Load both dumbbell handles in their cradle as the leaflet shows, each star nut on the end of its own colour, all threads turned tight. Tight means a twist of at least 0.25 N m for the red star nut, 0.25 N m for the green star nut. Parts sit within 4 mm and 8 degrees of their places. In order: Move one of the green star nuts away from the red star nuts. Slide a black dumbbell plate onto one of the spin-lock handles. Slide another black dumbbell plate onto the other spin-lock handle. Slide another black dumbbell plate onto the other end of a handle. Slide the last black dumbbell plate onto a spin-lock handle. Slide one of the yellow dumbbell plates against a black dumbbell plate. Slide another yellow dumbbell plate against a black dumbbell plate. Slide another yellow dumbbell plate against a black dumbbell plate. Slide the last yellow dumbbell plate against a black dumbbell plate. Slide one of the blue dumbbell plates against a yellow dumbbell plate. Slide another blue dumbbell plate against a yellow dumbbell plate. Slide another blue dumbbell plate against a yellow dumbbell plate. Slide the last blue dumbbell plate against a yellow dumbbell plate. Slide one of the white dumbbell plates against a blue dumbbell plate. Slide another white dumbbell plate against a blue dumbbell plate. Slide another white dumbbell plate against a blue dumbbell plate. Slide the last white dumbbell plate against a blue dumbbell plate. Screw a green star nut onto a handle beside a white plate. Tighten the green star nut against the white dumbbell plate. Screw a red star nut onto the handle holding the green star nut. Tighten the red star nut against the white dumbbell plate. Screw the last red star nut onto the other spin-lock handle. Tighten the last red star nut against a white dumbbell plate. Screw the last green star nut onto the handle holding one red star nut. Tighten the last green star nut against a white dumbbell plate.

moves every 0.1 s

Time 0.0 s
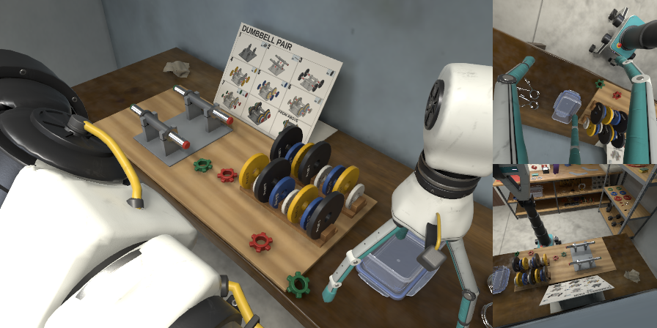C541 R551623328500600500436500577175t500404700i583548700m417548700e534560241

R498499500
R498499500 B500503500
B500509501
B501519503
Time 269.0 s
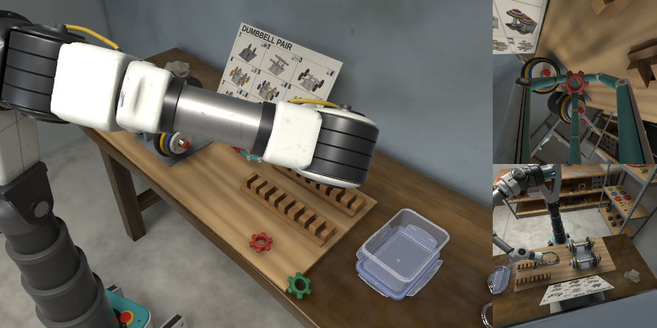C541 R492676475447564556446526420035t500476698i521513699m480512698e526584357

R509496521487529551500
R508498522485525552500
R506499524484522553500
R503501525483518551500
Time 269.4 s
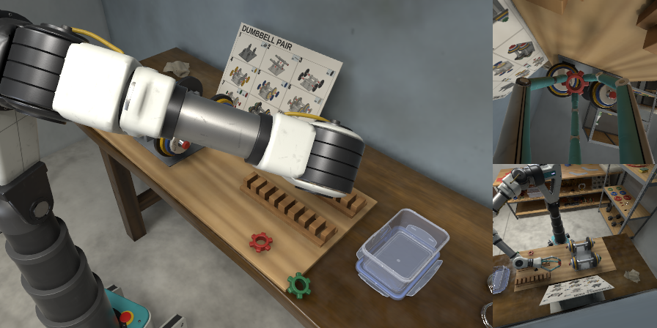C541 R494674483435540565424476439035t500476698i521513699m480512698e524594362

R500503525484515548500e487534536
R495506524487510538500
R492507522491507527500
R491506516495504515500
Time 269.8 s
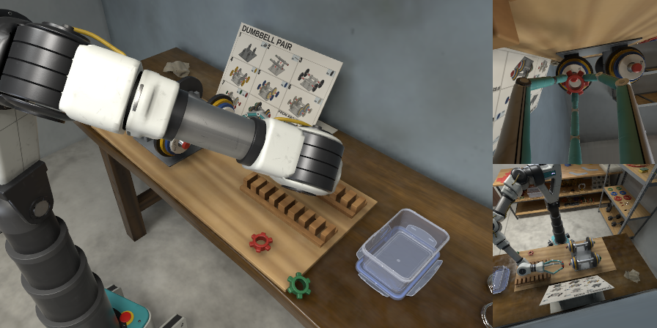C541 R493674491430520569438435456035t500476698i521512699m480512698e520604372

R494503508497502507500
Ri485489495
R498499500
hold
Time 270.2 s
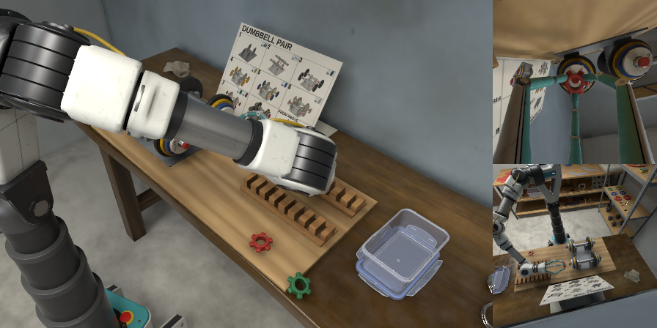C541 R492675493430518569441430458035t500476698i521512699m480512698e519606375

hold
R493498505501499501500
R488498510502499502500
R486498512502499502500
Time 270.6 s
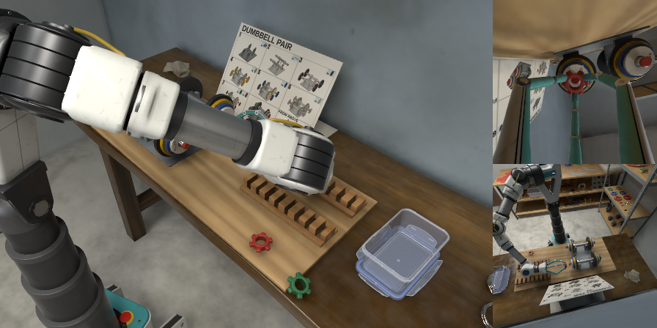C541 R490675495429516569443430457035t500476698i522512699m480512698e518607376

R487499511i484491495m514490495
R490498508
R492498507
R493498506
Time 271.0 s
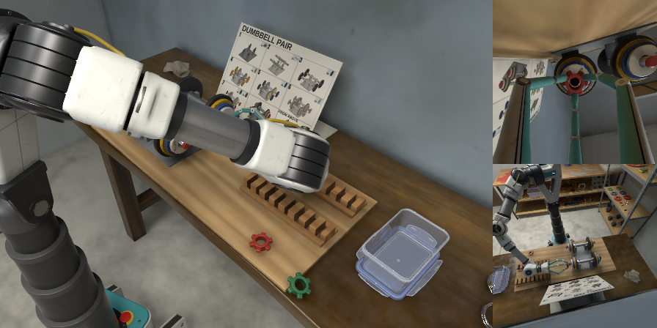C541 R487675498429515569443430457035t500476698i521512699m480511698e517608378

R494498504
R496499502
R497499502498500503500
R497499502484503516500
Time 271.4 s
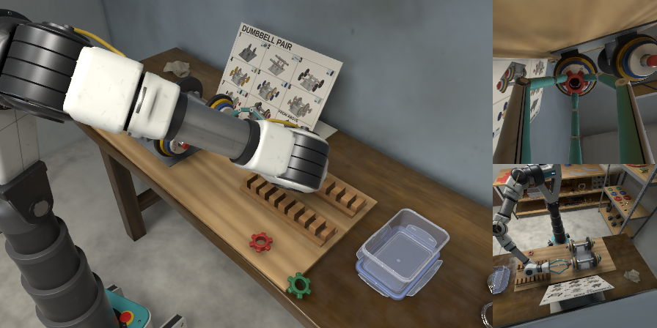C541 R487675498429514569444429457035t500476698i521512699m480512698e517609379

R497499501469507530500
R497499501456510542500e505489508
R497499501450511548500
R497500501448512551500
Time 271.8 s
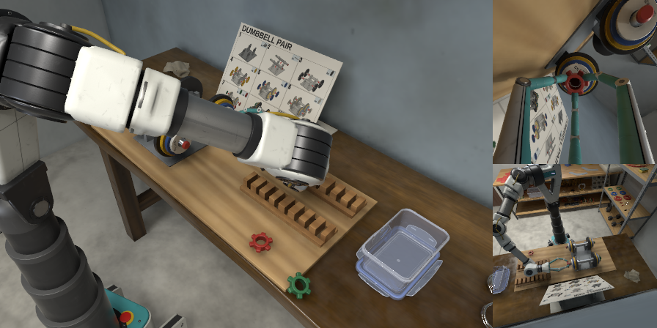C541 R487675499429515569480402500035t500476698i522511699m480512698e518606381

R497500501447513551500
R497500500447513551500
R497499500447513551500e506486511
R497499500447513552500
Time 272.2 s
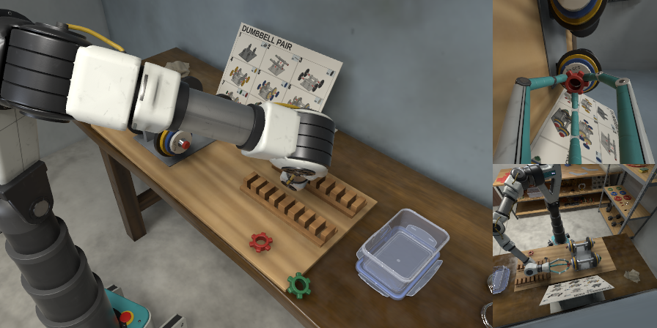C541 R486675499430516569534422552035t500476698i521511699m480511699e519602383

R497499500446513552500
R497499500446513552500i484492496m515490494
R496499500447513552500
R496499500447514552500e503488513
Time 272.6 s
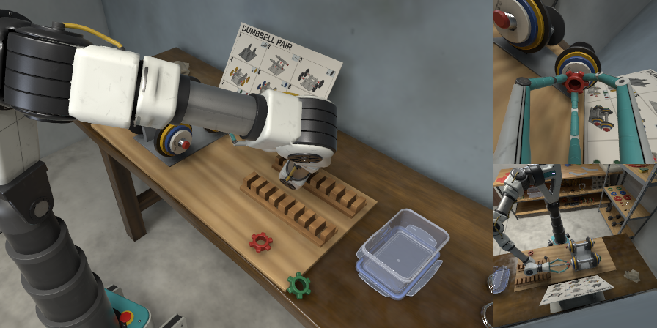C541 R486675499430517569569490572035t500476698i521512699m479511699e521598386

R496499500448514552500e502487514
R496499500447513552500
R497499500450513549500
R499499498463509536500t500510498m516488494
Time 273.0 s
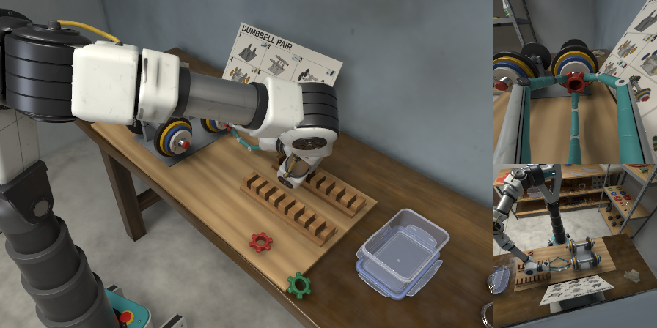C541 R486675499430517569562563547035t500477698i522512699m480512699e521593390

R501499497478506521500
hold
R501499497i482492495
hold
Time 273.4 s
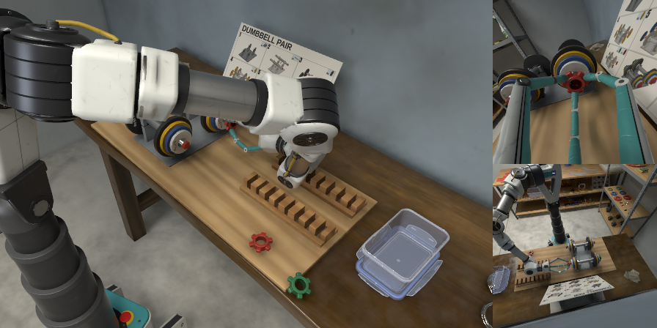C541 R486675499430517569555575537035t500477698i522512700m480512699e522592391

hold
hold
R507499491t500505499i491496497m508494497
R513499486502499497500t500501500i500499500m501500500
R513499486516496483500t500499500i501500500m499500500
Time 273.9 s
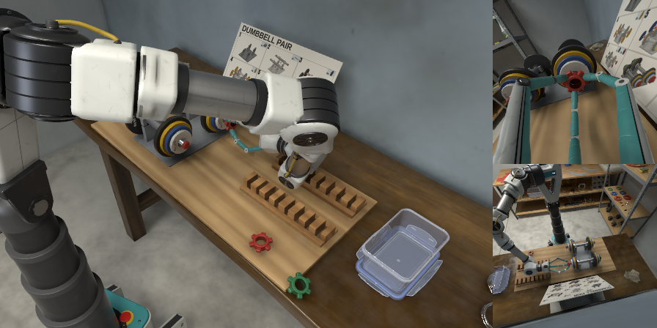C541 R487675497430517569555575537036t500476698i523512700m479512699e522592390

R509499490532492466500
R503499496546488453500i501501500m498501500
R500498499552487447500t500499501m498501501
R499498499554486445500t500498501m498501501
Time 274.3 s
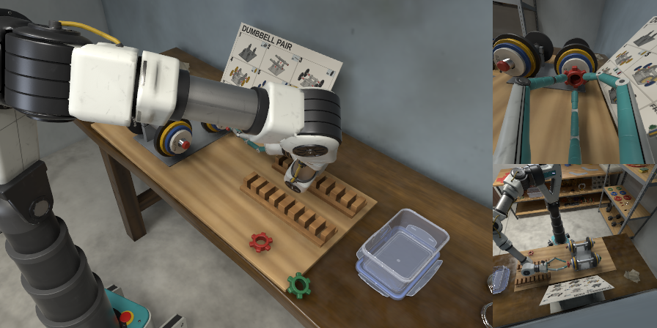C541 R490676495430517569571527565038t500475698i523513700m478512699e522595385

R499498499555486444500i500501500
R499499499555486444500
R499499500555486444500
R498499500555486444500
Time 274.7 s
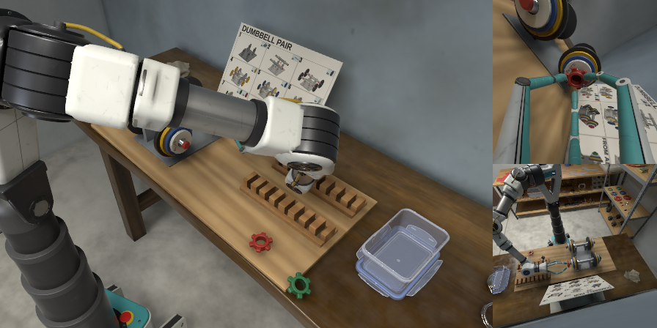C541 R490676495430517569552446566040t500474699i523513700m477513700e521599381

R499498500555486444500
R499499499555486444500
R499499499555486444500
R499499499555486444500e495513494
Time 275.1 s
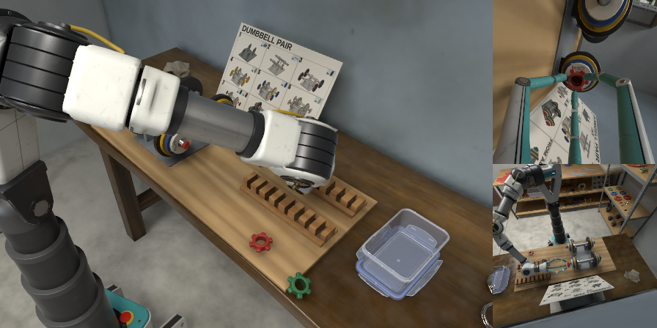C541 R490676495430517569496402521040t500474699i523513700m477513700e519604377

R499498499553487446500
R499498500544489456500
R497498501532492467500
R491498507519495481500
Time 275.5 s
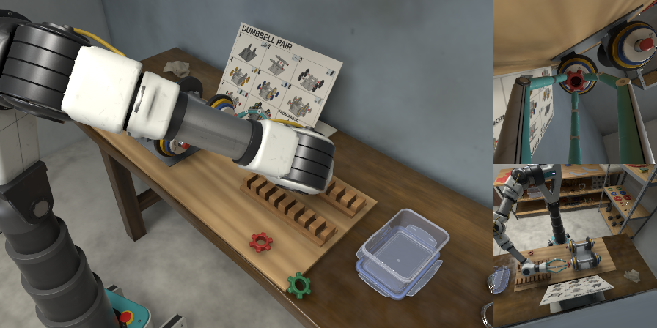C541 R490675495430517569450419470040t500474699i523513700m477513700e518607376

R486499512507498493500
R486498512487504514500
R491498508467509533500
R495499503453512548500e504489511
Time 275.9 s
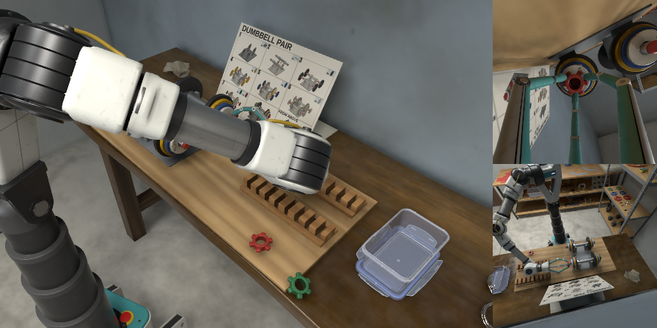C541 R487675498430517569454415475041t500474699i524513700m477514700e518608377

R497499500446514555500
R498499500444514557500t500499501
R498499500443514558500
R498499500443514558500m499499499
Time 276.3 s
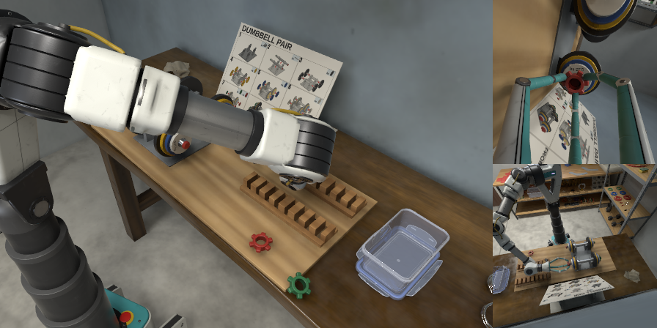C541 R486675499430517569512407535042t500473700i524513700m477514700e519603380

R498499500443514558500e503487512
R498499500443514558500m499498499
R499498500443514558500
R499499500443515558500t500501499
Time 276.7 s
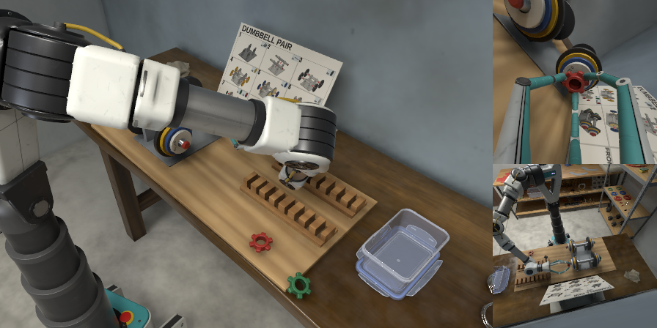C541 R486675499430517569562467571042t500472700i524513700m476514699e521599384

R499499500442515558500e503486515
R498499500442515558500i499501499m500498500
R498498500445514556500i498501499m501498501
R498498499454511546500
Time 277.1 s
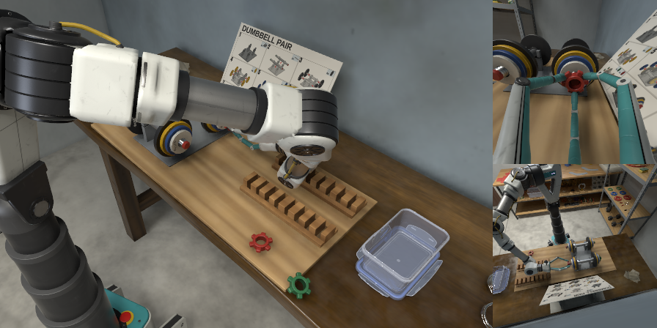C541 R486676499430517570566552554042t500473699i525513699m476513699e521595388

R500498498466508534500t500498501i499502500m500499501
R506498493479505521500t500498500i499502500m499500500
R511499487492502508500t500501500i498501500m501499500
R511499487513497487500
